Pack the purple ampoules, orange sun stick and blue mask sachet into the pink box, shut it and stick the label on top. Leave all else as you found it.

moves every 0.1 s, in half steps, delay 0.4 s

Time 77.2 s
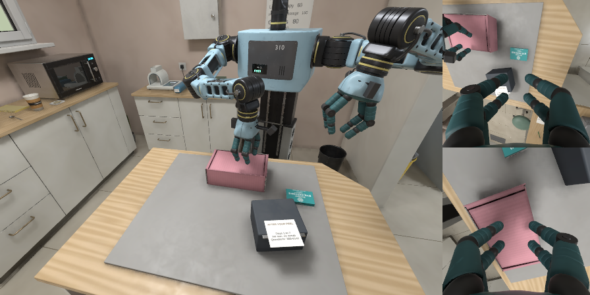C533 R518598389500600500445500416039t519472631i519528631m481528631r481472631e478554454 L572562361476597498595523481025t518521631i519480631m481479631r481520631e650528394

hold
hold
hold
hold
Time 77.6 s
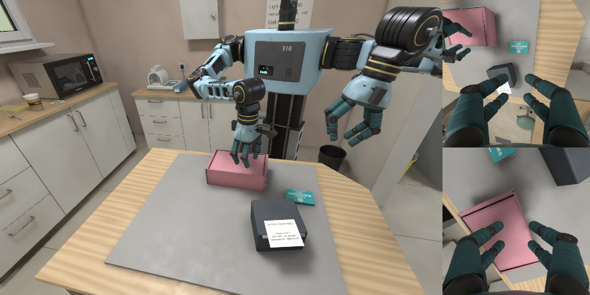C533 R518598387500600500442500419039t519472631i519528631m481528631r481472631e479554453 L570562357476597499595523477025t518521631i519480631m481479631r481520631e650528389

hold
hold
hold
hold
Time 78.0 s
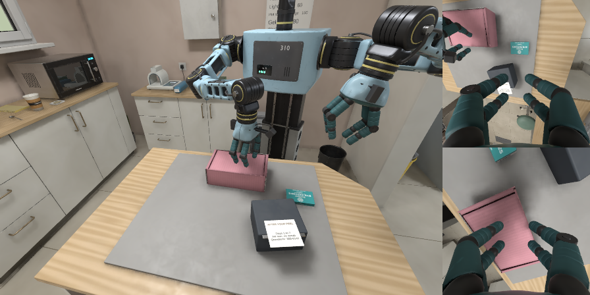C533 R518598387500600500442500419039t519472631i519528631m481528631r481472631e480554453 L570562357476597499595523477025t518521631i519480631m481479631r481520631e650529390

hold
L493524479502496516500t500502500i500497500m500498500r500503500
L485548455505492533500
L475580423506486554500
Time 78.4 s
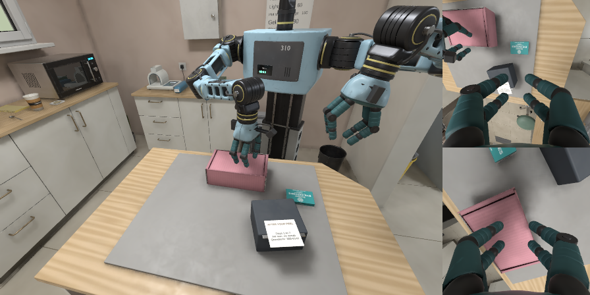C533 R518598387500600500442500419039t519472631i519528631m481528631r481472631e479554453 L570562358476597499595523477025t518521631i519480631m481479631r481520631e650529390

L470600404508482568500
L468614392508478578500
L469618386508476580500
L469618384506474580500
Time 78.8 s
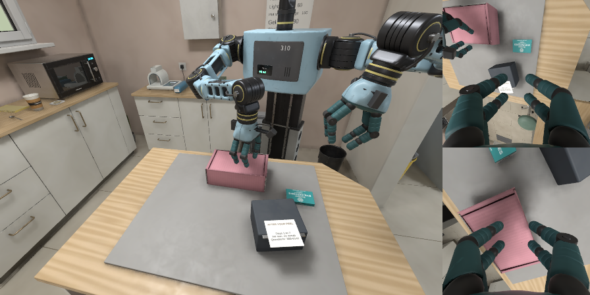C533 R518598387500600500442500418039t519472631i519528631m481528631r481472631e480554453 L568566353466594500592534480029t518523631i519477631m481478631r481523631e652531391

L469618384504472578500
L471608395504474569500
L479592414503476559500e413616487
L488560448500482538500
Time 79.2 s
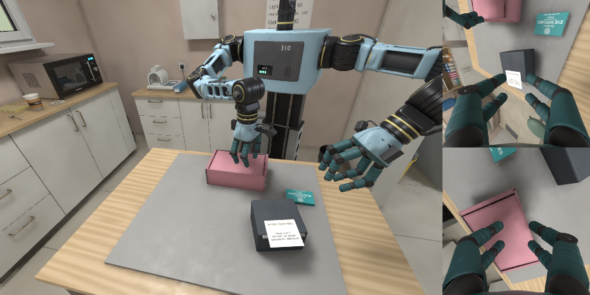C533 R518598387500600500442500418039t519472631i519528631m481528631r481472631e479554453 L561584335430571501571570493030t518523631i519477631m481477631r481523631e651539391

L495532477
L499510496499494508500
hold
hold
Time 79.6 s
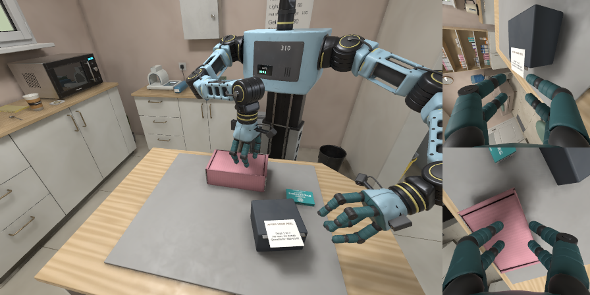C533 R518598387500600500442500418039t519472631i519528631m481528631r481472631e479554453 L556600318408539493539592503030t518523631i519477631m481477631r481524631e638555387

hold
L480508501t500498499i500503499m500503499r500497499
L462516500t500493498i500510497m500510497r500490497e462524494
L446522498t500496500i500504500m500505500r500496500e444534494
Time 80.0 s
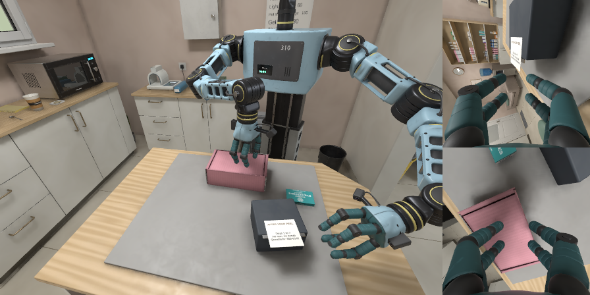C533 R518598387500600500442500418039t519472631i519528631m481528631r481472631e479554453 L556603316406534490534594504030t518523631i519477631m481477631r481524631e637557388

L442524497t500497501i500503501m500503501r500498501e440534495
L448524498t500498502i500501502m500501502r500499502e442530497
L458520500t500497501i500502501m500502501r500498501e448524498
L475512502t500497499i500504499m500505499r500496499e465516501
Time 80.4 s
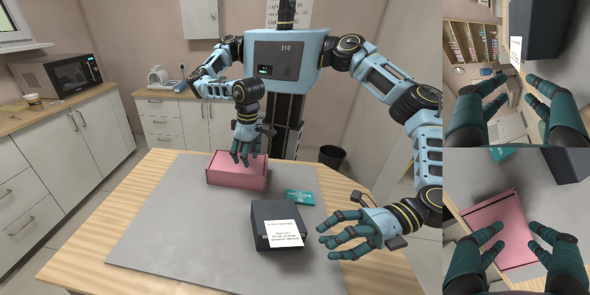C533 R518598387500600500442500418039t519472631i519528631m481528631r481472631e479554453 L552605316406534490534594504022t518519630i519481630m481482630r481519629e633560387

Lt500490496i500515495m500515494r500486495
Lt500499500i500501500m500501500r500499500
L499498504t500497501i500502501m500502501r500498501
Lt500499502i500500503m500499503r500501503
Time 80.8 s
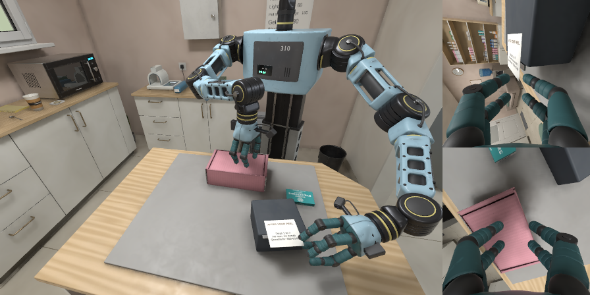C533 R518598387500600500442500418039t519472631i519528631m481528631r481472631e479554453 L544609314406534490534594504017t518516631i519483631m481484631r481517631e624565387

Lt500496500i500502501m500502501r500498501
Lt500495500i500504500m500504500r500496500
Lt500495500i500505500m500505500r500495500
Lt500496500i500505500
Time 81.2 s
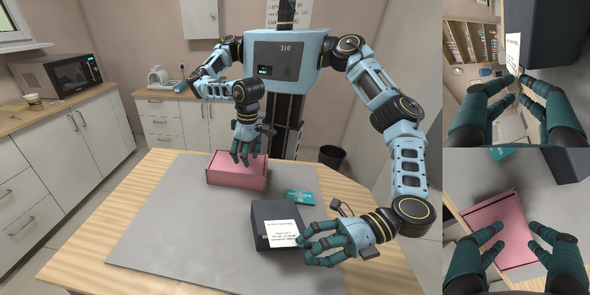C533 R518598387500600500442500418039t519472631i519528631m481528631r481472631e479554453 L543609314407534490534594504008t518512631i519488630m481489630r481512630e624565387

Lt500496500i500501500m500504500r500496500
Lt500497499i500505498m500504499r500497499
Lt500491495i500515492m500513493r500487493
Lt500486491i500524486m500521487r500479487
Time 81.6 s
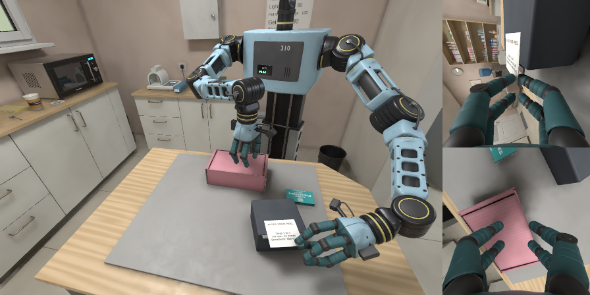C533 R518598387500600500442500419039t519472631i519528631m481528631r481472631e479554453 L543609314407534490534594504000t518507631i519492631m481493631r481509631e624565387

Lt500484491i500526485m500523485r500476486
hold
hold
Li500524486
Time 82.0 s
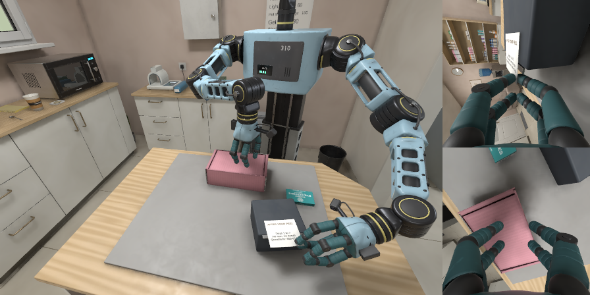C533 R518598387500600500442500418039t519472631i519528631m481528631r481472631e479554453 L543609314407534490534594504000t518506631i519493631m481495631r481507631e624565387

L501496504496500499500
L501490506482500499500
L500480510464500499500e532514517
L502474514448500498500
